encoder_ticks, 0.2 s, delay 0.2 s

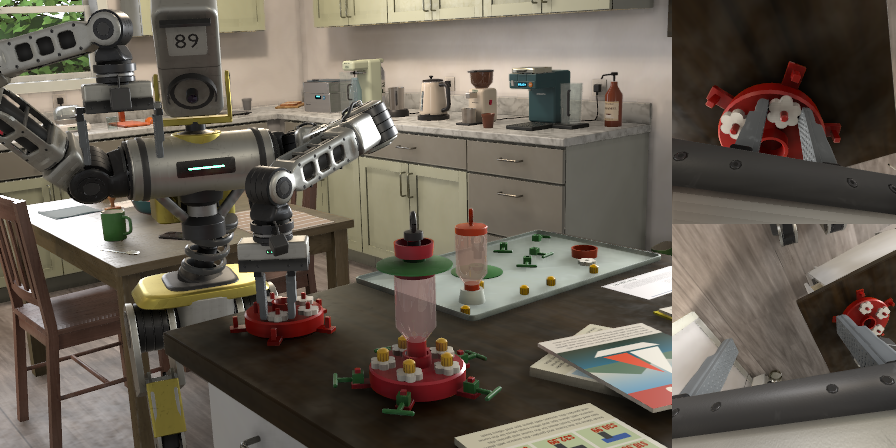R joints 154 46 -109 111 -40 102 -117, 291 -178 305, 0 0 -100, 0 100 0, 110. L joints 106 11 -111 78 -70 77 39, 484 19 49, 0 0 -100, -40 -92 0, 35. Torso joints 408. Base. Camera 1742 -346 486, -91 34 -22, 36 93 -5
3795,2566,813,3308,1595,3210,722,110,3258,2170,785,2938,1252,2919,2487,35,408,0,0,2048

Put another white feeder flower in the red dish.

3795,2566,813,3308,1595,3210,722,110,3258,2170,785,2938,1252,2919,2487,50,408,0,0,2048
